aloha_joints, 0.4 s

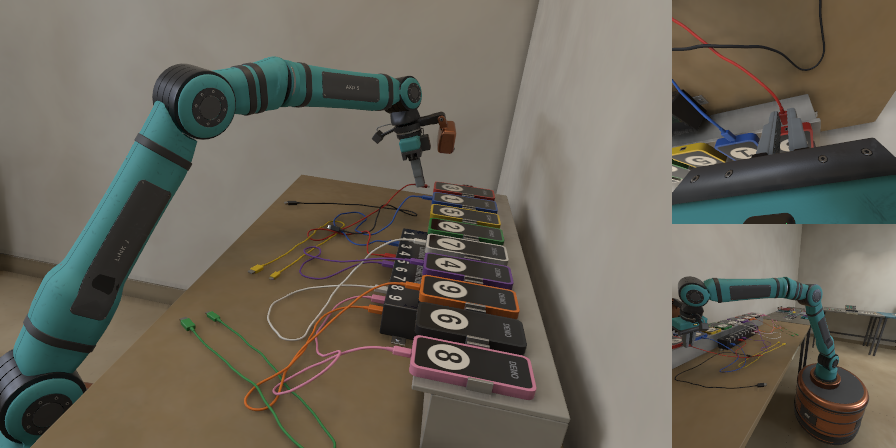R joints -38 26 68 -18 72 56, 818 506 118, 35 -9 -93, 25 97 0, 11. Camera 495 -807 513, 8 92 -37, 99 -5 10
[-0.660, 0.461, 1.193, -0.306, 1.265, 0.977, 0.10]

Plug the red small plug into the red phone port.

[-0.652, 0.469, 1.181, -0.308, 1.259, 0.970, 0.00]
